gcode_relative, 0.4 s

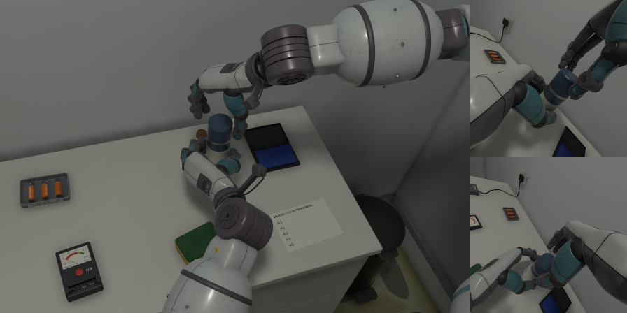R 743 -343 243, -1 0 -100, 99 -17 -1, 75, tips 22 10 154, 30 106 155, 6 104 155. L 739 -348 143, 14 -90 -42, -99 -15 0, 42, tips 21 -28 153, 30 -89 154, 6 -93 154. Camera 456 285 988, 22 -58 -78, -89 -45 8

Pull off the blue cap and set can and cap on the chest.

T1 G91 G1 X0.6 Y0.0 Z-16.1 A0.0 B0.0 C0.0 S66.6
T1 M100 (thumb) 0.1 3.0 -0.1
T1 M100 (index) -0.1 -3.4 -0.2
T1 M100 (middle) 0.1 -5.8 -0.3
T2 G91 G1 X0.0 Y0.0 Z0.0 A0.0 B0.0 C0.0 S27.4
